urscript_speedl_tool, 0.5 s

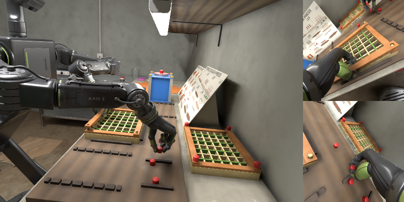R 52 335 567, 0 100 0, 90 0 43, 10, tips 15 33 124, 24 58 126, 6 60 125, -10 41 57, -21 41 52. L -216 316 812, 0 100 -2, -100 0 5, 17, tips 16 -29 124, 24 -61 126, 6 -62 125, -10 -43 56, -22 -42 51. Base. Camera 1232, 2 28 96, 100 -7 0

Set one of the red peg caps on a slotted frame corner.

speedl(in_tool([0.000, 0.000, 0.000, 0.00, 0.00, 0.00]), a=5) # right
rq_move(255) # right
set_thumb([0.000, 0.002, 0.000]) # right
set_index([-0.001, -0.003, 0.000]) # right
set_middle([-0.001, -0.001, -0.002]) # right
set_ring([-0.002, 0.004, -0.002]) # right
set_little([-0.001, 0.002, -0.002]) # right
speedl(in_tool([-0.001, 0.000, 0.017, 0.00, 0.00, 0.00]), a=5) # left
rq_move(248) # left
set_thumb([0.000, 0.000, 0.000]) # left
set_index([0.000, 0.000, 0.000]) # left
set_middle([0.000, 0.000, 0.000]) # left
set_ring([0.000, 0.000, 0.000]) # left
set_little([0.000, 0.000, 0.000]) # left
set_base([0.000, 0.000, 0.000])
